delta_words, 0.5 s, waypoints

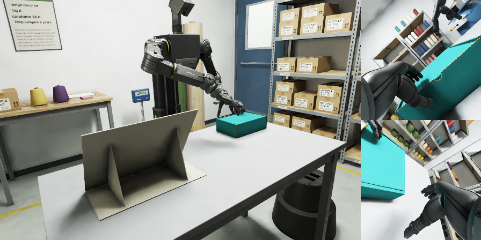R 230 332 1160, 4 98 -20, 100 -5 -8, 81, tips 13 -10 103, 18 89 104, 3 90 105, -11 90 102, -24 88 86. L 340 402 1400, 26 82 -51, -38 57 72, 52, tips 13 -7 105, 17 -72 105, 4 -72 105, -11 -72 102, -23 -75 92. Base. Camera 1281, -2 29 96, 100 5 0

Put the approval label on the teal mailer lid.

R left 88 up 11 near 47 tipaway 7 cw 7 tipright 21t501500500m500500500r500499500l501499501 L left 1 up 5 open 1t500500500i500500500m500500500r500500500l500499500 B500500500
